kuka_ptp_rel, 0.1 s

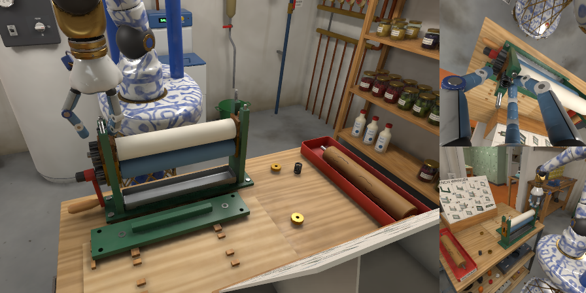R joints 53 14 37 113 -9 58 -101, 419 -125 222, -3 3 -100, 1 100 3, 28, tips 0 -47 146, 9 5 147, -9 5 146. Torso joints 585. Base. Camera 987 -125 519, -77 34 -54, 39 92 2

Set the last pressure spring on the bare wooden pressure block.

PTP_REL {A1 0.20, A2 -0.73, A3 0.12, A4 -0.77, A5 0.61, A6 1.33, A7 -0.49}
GRIP(28.0)
